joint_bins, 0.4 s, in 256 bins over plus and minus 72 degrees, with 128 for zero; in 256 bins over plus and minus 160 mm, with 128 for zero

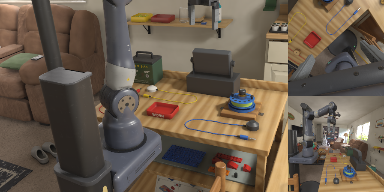R joints 28 11 65 0 104 -5, 390 -173 447, 0 0 -100, -39 -92 0, 110. Torso joints 552. Base. Camera -747 -672 751, 74 52 -43, 54 -84 -9

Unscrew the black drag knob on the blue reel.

128 141 133 129 110 198 255 128 128 128 128
